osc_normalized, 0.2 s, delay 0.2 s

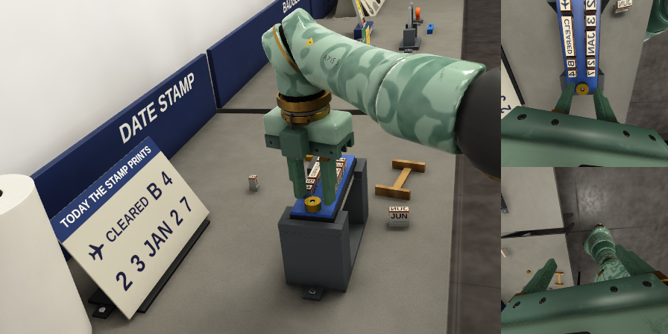R 388 -181 363, 0 -1 -100, -71 -71 1, 110. L 238 527 157, 0 -1 -100, -93 -37 1, 36. Base. Camera -256 892 535, 78 -42 -47, -54 -83 -14

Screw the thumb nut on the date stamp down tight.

[0.000, 0.000, 0.000, 0.000, 0.000, 0.000, -1.00, 0.004, 0.002, 0.003, 0.001, 0.004, 0.691, 0.35, 0.000, 0.000, 0.000]
